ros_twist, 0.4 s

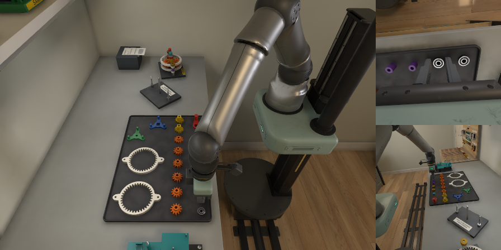R 399 413 18, 0 0 -100, 0 100 0, 27. Base. Camera 441 762 662, 0 -71 -71, -100 0 1

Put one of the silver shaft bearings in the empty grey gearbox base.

twist: {linear: {x: 0.000, y: 0.000, z: -0.001}, angular: {x: 0.00, y: 0.00, z: 0.00}}
gripper: {position: 0.010}
cmd_vel: {linear: {x: 0.000, y: 0.000}, angular: {z: 0.000}}
